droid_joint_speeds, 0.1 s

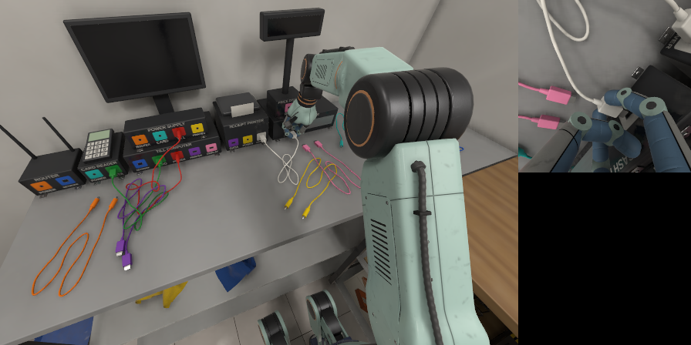R joints 17 26 69 9 61 -22, 617 -158 40, 21 1 -98, 98 2 21, 22, tips 0 28 102, 14 0 145, -14 0 144. Torso joints 48. Base. Head -21 47. Camera 90 182 490, 64 -24 -73, -35 -94 0

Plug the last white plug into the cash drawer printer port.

[0.01, 0.07, -0.12, 0.05, 0.05, -0.01, 0.95, 0.000, 0.000, 0.000, 0.000, 0.000, 0.000, 0.000, 0.000, 0.000, 0.000, 0.000, 0.000, 0.00, 0.00, 0.00]
